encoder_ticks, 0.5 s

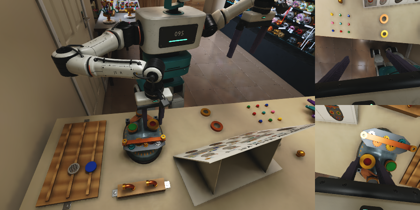R joints 90 54 -86 112 92 -94 66, 420 -234 106, -1 0 -100, -12 -99 0, 54. L joints 153 53 -119 115 -48 97 -124, 330 240 314, 0 0 -100, 0 -100 0, 128. Torso joints 381. Base. Camera 791 -383 610, -65 29 -70, 38 93 4
3069,2657,1069,3325,3092,980,2794,54,3789,2646,691,3359,1498,3154,633,128,381,0,0,2048

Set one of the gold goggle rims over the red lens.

3078,2656,1058,3326,3091,987,3180,47,3789,2646,691,3359,1498,3154,633,128,381,0,0,2048
